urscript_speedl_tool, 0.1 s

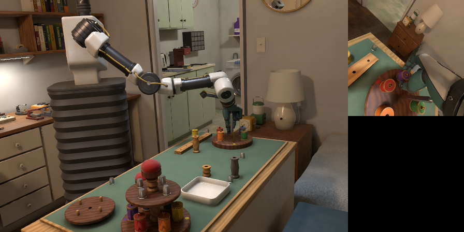R 229 413 1404, 1 100 0, 45 -1 89, 36, tips 15 21 124, 24 72 125, 6 72 125, -10 41 64, -22 40 57. Base. Camera 479, -2 24 97, 100 7 0

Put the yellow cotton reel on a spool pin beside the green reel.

speedl(in_tool([-0.001, -0.002, -0.022, 0.00, 0.00, 0.00]), a=5)
rq_move(158)
set_thumb([0.000, 0.000, 0.000])
set_index([0.000, 0.000, 0.000])
set_middle([0.000, 0.000, 0.000])
set_ring([0.000, -0.001, 0.010])
set_little([-0.001, -0.001, 0.014])
set_base([0.000, 0.000, 0.00])
